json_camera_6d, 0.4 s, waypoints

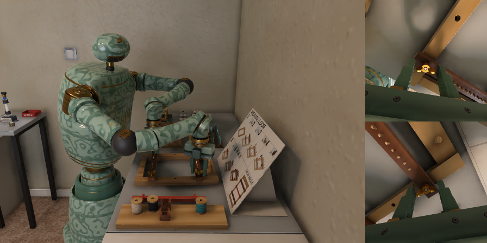R 66 201 1093, -1 95 32, 93 13 -34, 41. L -132 132 1293, 0 95 33, 39 30 -87, 41. Base. Camera 602, 1 -95 -32
{"right": {"position": [0.066, 0.201, 1.093], "rotation": [0.367, -0.299, 0.881, 0.930, 0.127, -0.345], "gripper": 0.041}, "left": {"position": [-0.132, 0.132, 1.293], "rotation": [0.922, -0.124, 0.366, 0.386, 0.301, -0.872], "gripper": 0.041}, "base": [0.000, 0.000, 0.000]}

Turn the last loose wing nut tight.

{"right": {"position": [0.066, 0.201, 1.094], "rotation": [-0.534, -0.273, 0.800, 0.845, -0.169, 0.507], "gripper": 0.041}, "left": {"position": [-0.132, 0.132, 1.293], "rotation": [0.230, -0.316, 0.920, 0.973, 0.073, -0.218], "gripper": 0.041}, "base": [0.000, 0.000, -0.001]}
